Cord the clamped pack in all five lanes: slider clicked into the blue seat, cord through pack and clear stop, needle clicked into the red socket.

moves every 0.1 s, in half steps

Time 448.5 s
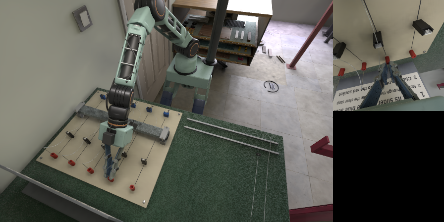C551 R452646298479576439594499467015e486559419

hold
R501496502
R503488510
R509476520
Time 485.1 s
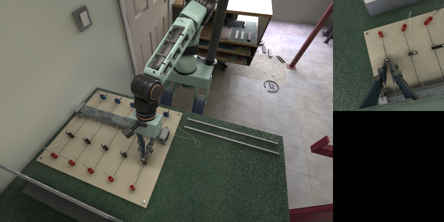C551 R482646316491596472406501533013e530554408

R502480508
R504468511498500501500
R503462510492500502500
R498468494481500506500
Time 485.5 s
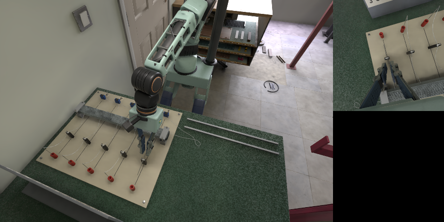C551 R483640318490595470406501533013e531550412

R492484473466500511500
R487502460462500512500
R487516460468500510500
R487528466477500507500
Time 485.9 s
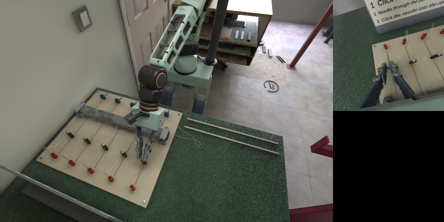C551 R481639312484585450406501533013e531547417

R490536476
R493532483
R499520490
R499508496
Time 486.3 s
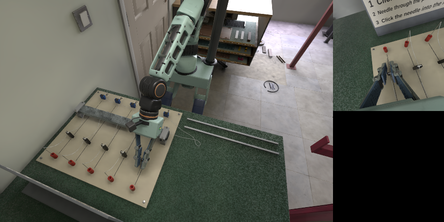C551 R479646307481581444406501533013e529549414

hold
R500500500498500501487
hold
R500500500
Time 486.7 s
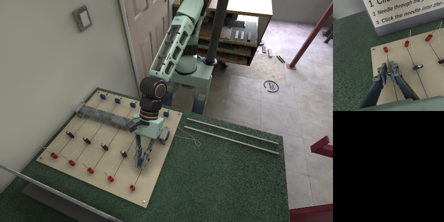C551 R479646307481581444406501533013e529549414

hold
hold
hold
hold
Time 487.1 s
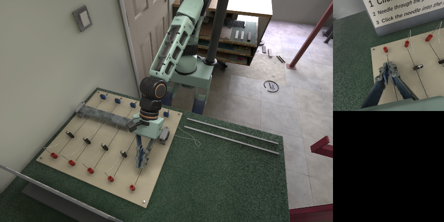C551 R479646307481580444406501533004e529549414

hold
hold
hold
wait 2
R498500494494500502500
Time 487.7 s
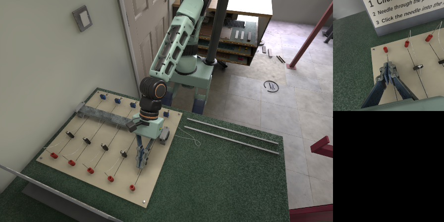C551 R479646307481580444406501533000e529549414

R496500487489500506500
R490504474489500506500
R487506466495498504500
R490502470501488508500
